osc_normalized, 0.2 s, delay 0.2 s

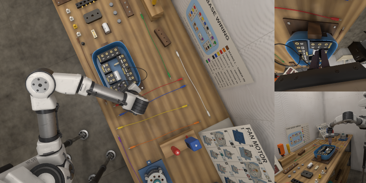R 663 14 965, 10 54 -84, -99 17 -1, 9. Base. Camera 621 -109 1943, 8 5 -100, 58 -82 0

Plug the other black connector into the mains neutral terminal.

[0.000, 0.000, 0.000, 0.000, 0.000, 0.000, 1.00, 0.000, 0.000, 0.000]
